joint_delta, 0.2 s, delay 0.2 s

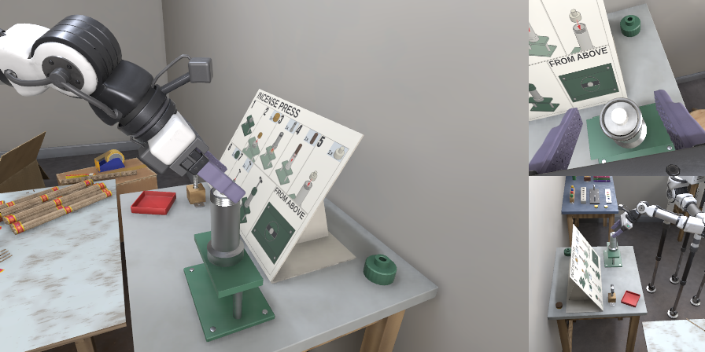R joints -84 87 85 138 -69 -58 146, 688 15 995, 62 -31 -72, -44 -90 1, 74. Torso joints 657. Base. Camera 412 -289 1192, 70 58 -42, 66 -75 5

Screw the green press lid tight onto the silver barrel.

R564526432463432435318500 B500500500
